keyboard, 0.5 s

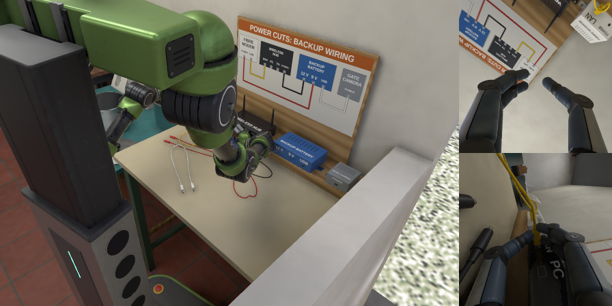R 9 807 1240, -63 -9 77, 9 -100 -4, 4, tips 0 -10 144, 12 9 147, -12 13 146. L -155 581 1191, 81 7 58, -53 52 67, 21, tips 0 20 146, 12 -19 147, -12 -19 147. Base. Camera 865, 1 61 80, 100 -2 0

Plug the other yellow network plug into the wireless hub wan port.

R> d6 r1 w6 e1 x4 L> a1 r1 s1
